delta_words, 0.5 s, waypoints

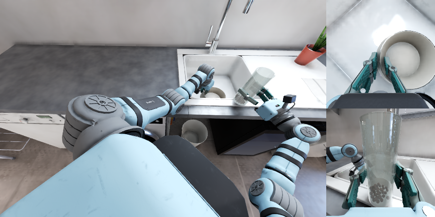R 385 377 353, -32 6 94, 95 0 32, 63. L 277 560 517, 32 90 30, 69 0 -73, 17. Camera 1375, 0 83 55, 100 0 0

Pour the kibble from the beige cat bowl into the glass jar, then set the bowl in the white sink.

R left 1 up 1 tipaway 0 close 10 L down 41 near 2 tipaway 0 close 17
